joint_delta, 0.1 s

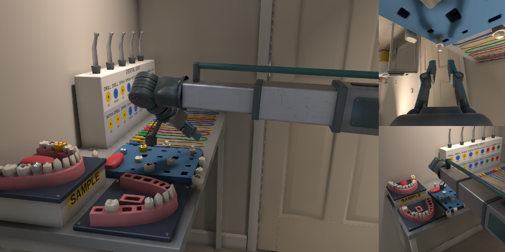R joints 4 92 144 146 -43 -112 -67, 706 -193 942, -40 -61 -68, 81 -58 4, 24. Torso joints 584. Base. Camera 538 674 1241, 19 -94 -30, -98 -20 -1

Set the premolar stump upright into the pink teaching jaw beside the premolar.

R569540498498766508710500
